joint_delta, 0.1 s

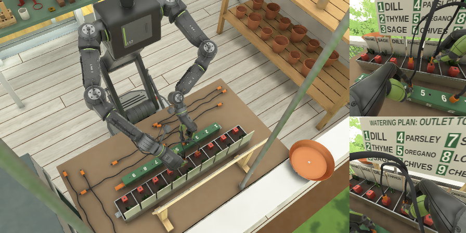R joints 77 26 -90 48 114 -31 11, 703 -122 921, -1 58 -81, 100 7 4, 1, tips 16 35 124, 16 57 126, 7 45 63, -10 43 56, -22 42 51. L joints 73 11 -99 79 22 -63 135, 610 -50 873, 32 -47 -82, -85 -53 -3, 1, tips 16 -35 124, 17 -57 125, 7 -45 63, -10 -43 56, -22 -42 51. Torso joints 443. Base. Camera 1137 -503 2206, -43 31 -85, 55 83 3

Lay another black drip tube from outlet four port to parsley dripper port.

R498500500500499503499499t504526489i505472487m500500500r500500500l501499501 L501497496496501502501499t504473488i505526487m500500500r500501500l500500500 T498 B500500500
